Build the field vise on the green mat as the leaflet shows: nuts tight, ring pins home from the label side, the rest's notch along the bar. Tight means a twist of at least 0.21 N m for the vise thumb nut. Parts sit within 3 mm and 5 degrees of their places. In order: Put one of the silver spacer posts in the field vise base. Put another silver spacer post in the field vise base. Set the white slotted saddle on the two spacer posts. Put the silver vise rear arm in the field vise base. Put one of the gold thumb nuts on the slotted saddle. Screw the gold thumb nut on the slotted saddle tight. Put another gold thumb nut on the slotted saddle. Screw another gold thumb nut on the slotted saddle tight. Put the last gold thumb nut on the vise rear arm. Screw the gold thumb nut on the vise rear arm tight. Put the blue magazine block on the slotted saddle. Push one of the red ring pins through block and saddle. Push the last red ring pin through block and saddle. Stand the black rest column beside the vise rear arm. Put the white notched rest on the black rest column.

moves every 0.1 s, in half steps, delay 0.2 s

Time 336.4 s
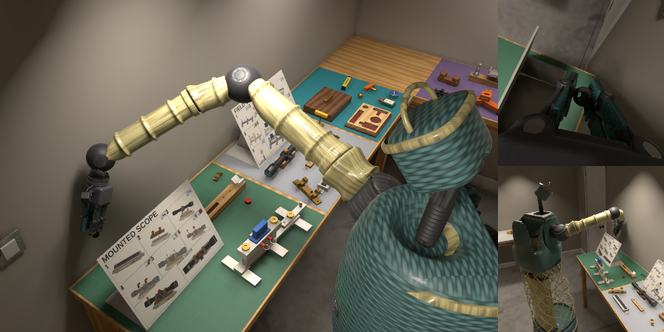C542 R380763478478588459411500546022e501673537

R574424497500494500500
R591442495501492498500
R604468492501490498500
R609486491498490499500
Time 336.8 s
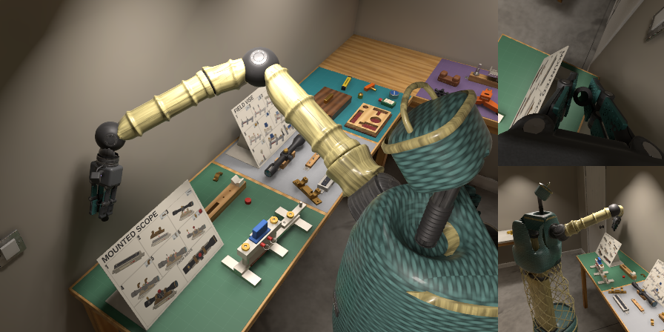C542 R393748478479588458410499544022e511666542

R609502491498490499500
R609510491499492497500
R608520492499492497500
R607530492499492497500
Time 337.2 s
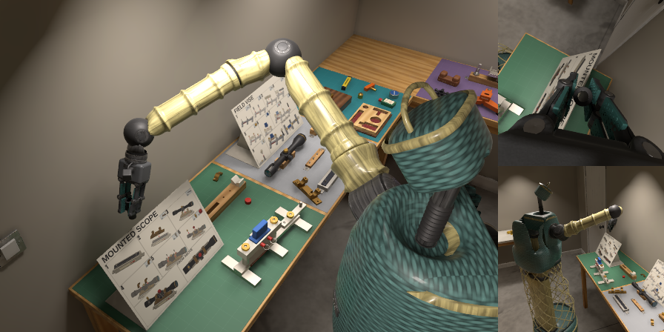C542 R416746476481588457408499538022e528664553

R600544492499492497500
R593556496501492498500
R586566496501492498500
R577568496498494499500
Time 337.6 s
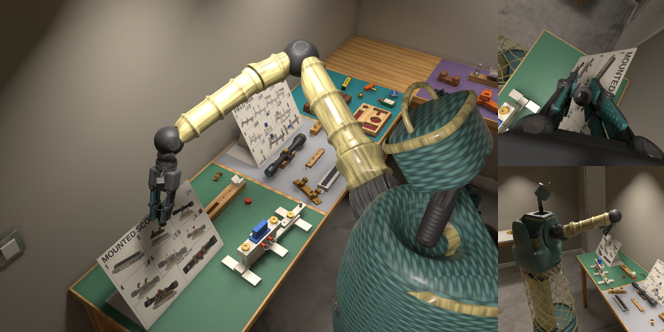C542 R438754475484588456406500533022e543669562

R564558496498496499500
R549542497500496500500
R533528497
R522520498
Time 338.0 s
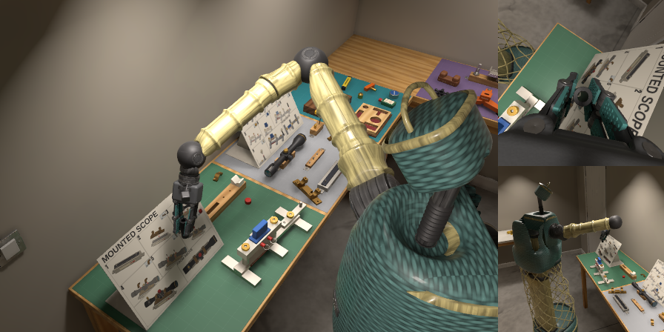C542 R453768475486588455404500530022e552678568

R513512498
R508506498
R505504498
hold
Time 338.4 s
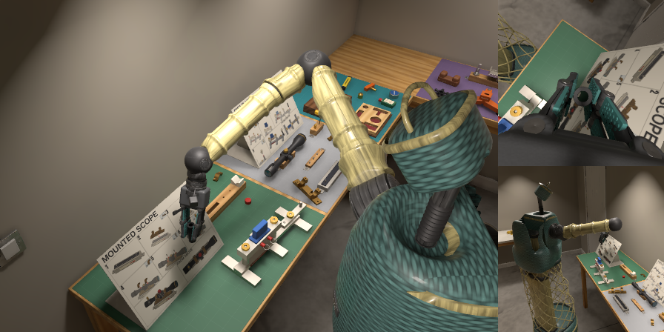C542 R457772475486588455404500529022e555682570

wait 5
R501500498
hold
hold
hold
B500500498
B500500490
B500500478
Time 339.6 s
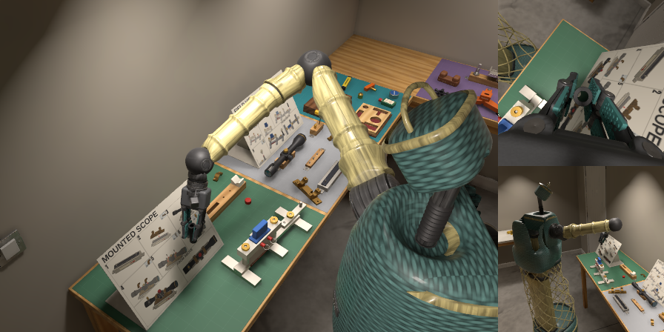C542 R458772475486588455404500529022e556682570

R504498502 B500500466
B500500455
R504498502 B500500446
B500500438
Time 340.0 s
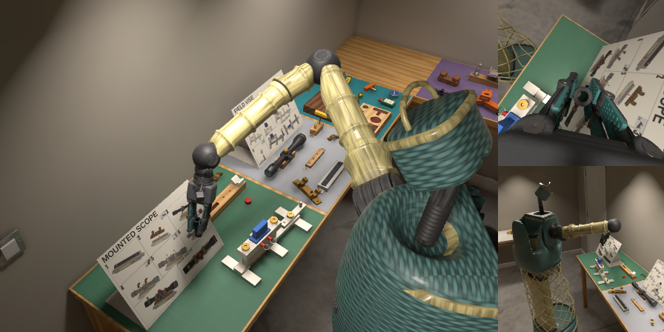C542 R465772486483588456407500536022e573682574

B500500431
R503498499 B500500426
B500500422
B500500421
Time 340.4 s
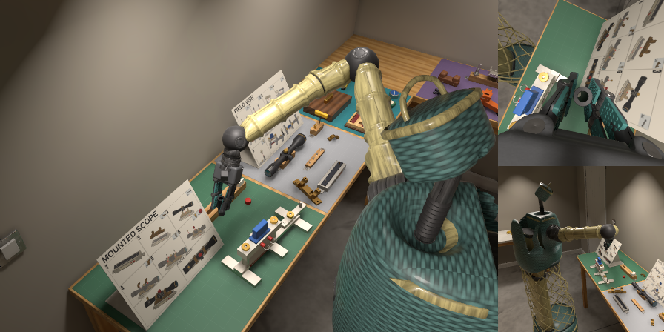C542 R482772508476588459414500551022e600682577

B500500422
B500500424
B500500428
B500500434
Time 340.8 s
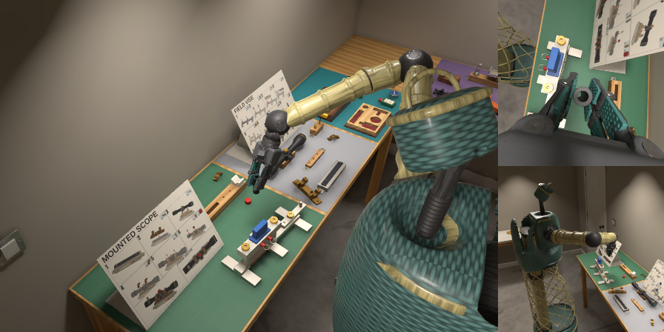C542 R513772534467588466428500570022e644683574

B500500442
B500500451
R496500498 B500500461
R495500497 B500500472
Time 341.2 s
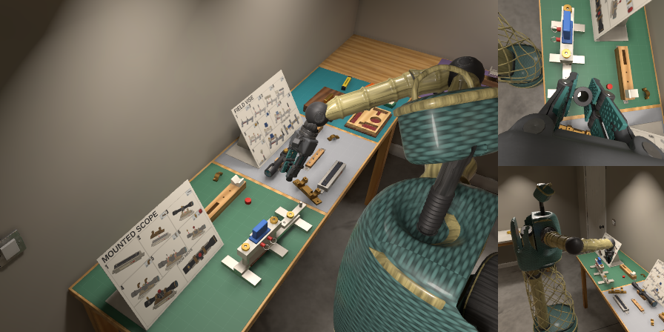C542 R543772550461588473443500582022e679683562

B500500483
R495500497
hold
hold
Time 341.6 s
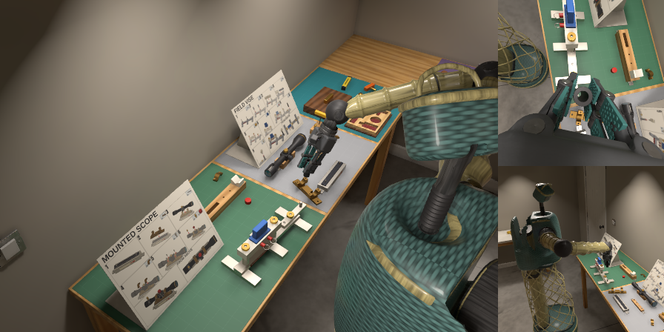C542 R557772555459588477451500587022e694682555

hold
hold
R499520497
R496544498
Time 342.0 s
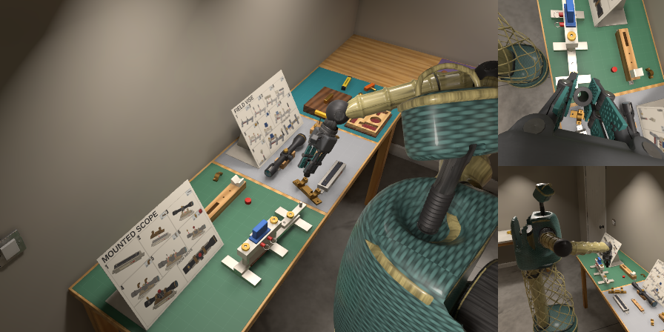C542 R557772554459588477451500587022e694682555

R495568497
R495582497
R497586496
R499580497
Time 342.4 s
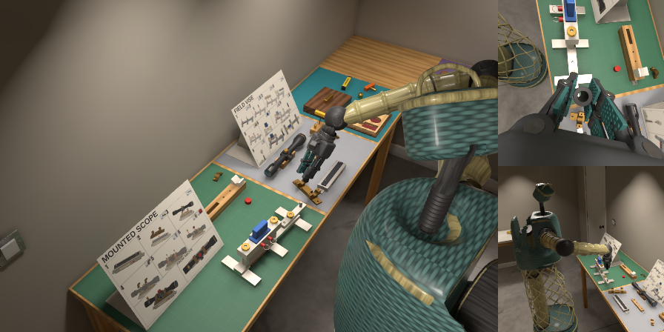C542 R556781554459588477451500587022e689682557

R499564497
R499548497
R498532499
R500522500
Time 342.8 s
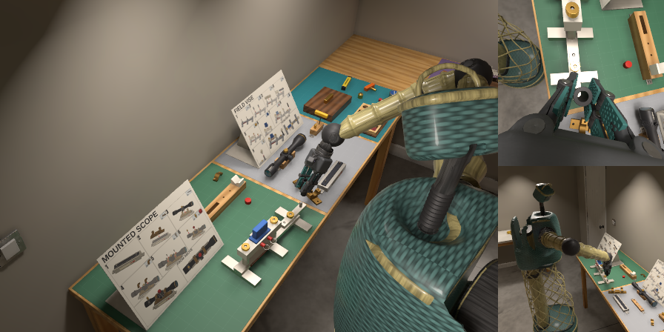C542 R556798554459588477451500587022e681684562

R501512498500498500500
R501508498
R498504499500500500500
hold
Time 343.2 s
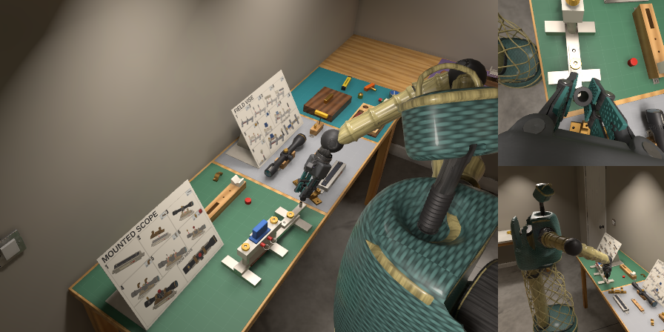C542 R556804554459588477451500587022e678685563

hold
R501500498
hold
hold
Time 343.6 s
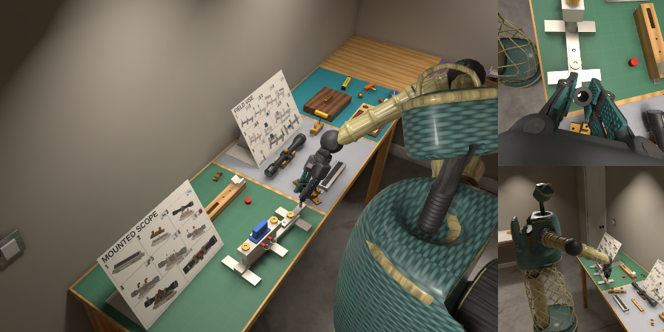C542 R556805554459588477451500587022e678685563

hold
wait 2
R498502499
R495504497
R492506498
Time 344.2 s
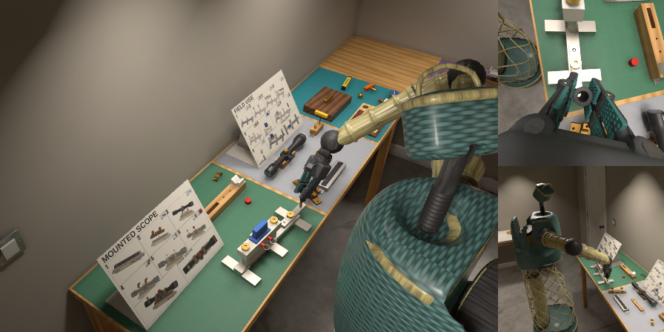C542 R556805554459588477451500587022e678685563

R492506498499500497500
R494508499
R496508498
R498508499
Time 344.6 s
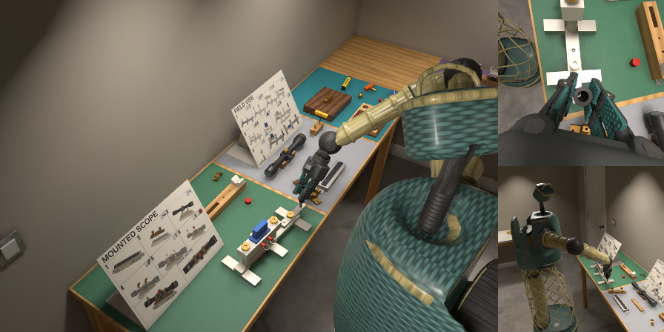C542 R554806554460589476451501587022e675685564

R501510498
R501510498
R498510499
R498508499
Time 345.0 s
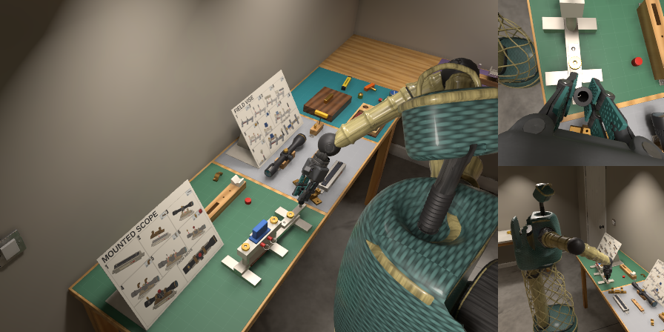C542 R554809554460588476451501587022e673685565

R498508499
R501510498
R501510498
R500510500
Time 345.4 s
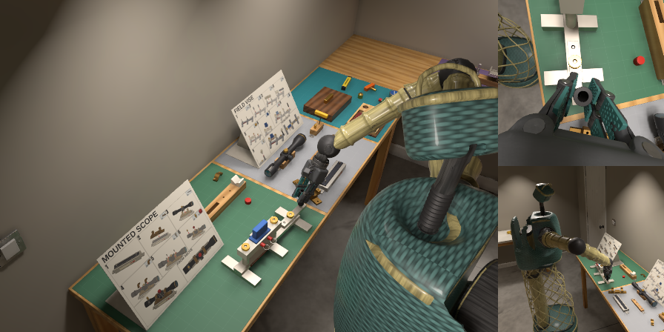C542 R554811554460589476451501587022e672686566

R498508499
R499508497
R499510497
R500508500
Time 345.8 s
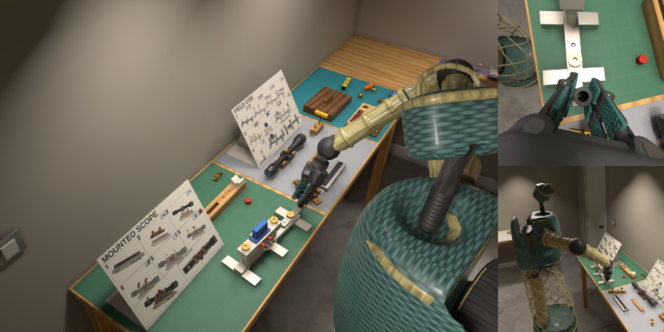C542 R554813554460589476451501587022e670686566

hold
hold
R500500500
hold
hold
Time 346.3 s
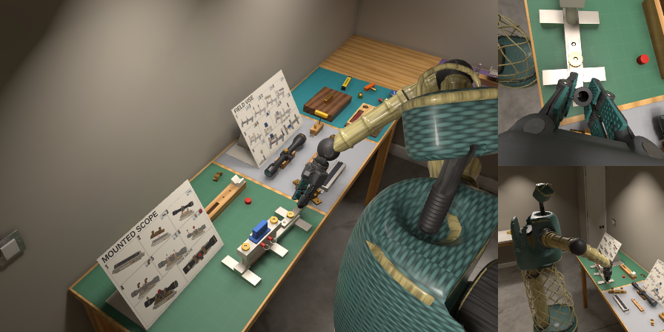C542 R554814554460588476451501587022e670687567

hold
R498500499500500500522
R498502499
hold
hold
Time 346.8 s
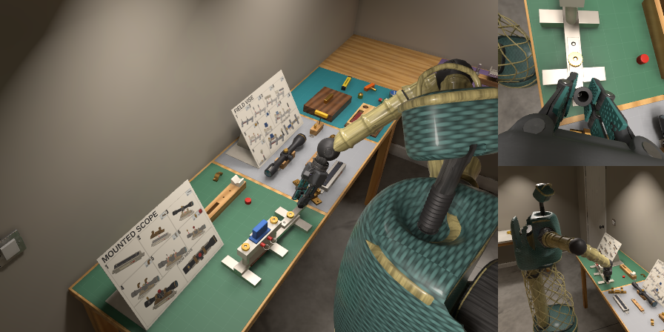C542 R554814554460588476451501587024e670687567

hold
hold
R503488499
R507466504
R509440505
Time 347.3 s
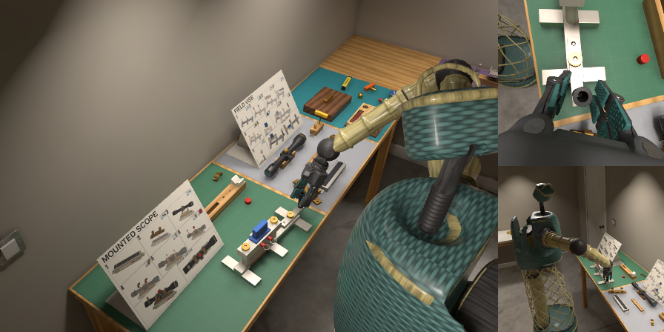C542 R554814554460588476451501587044e670687567

R509414505
R500406504508488502516
R483422511523460508500
R469450515535436514500
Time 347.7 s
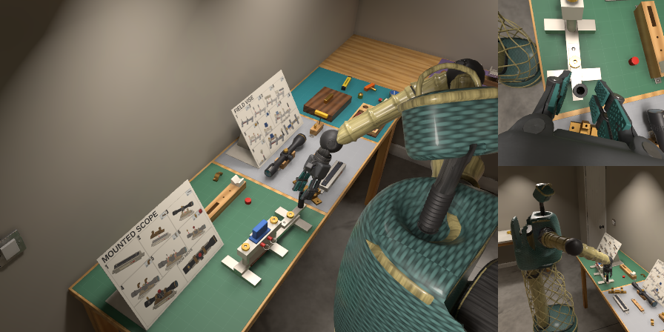C542 R556802555460588476451501587044e679684563

R463478519542424516500
R462494520543420516500
R461498518543420516500
R461498518543420516500
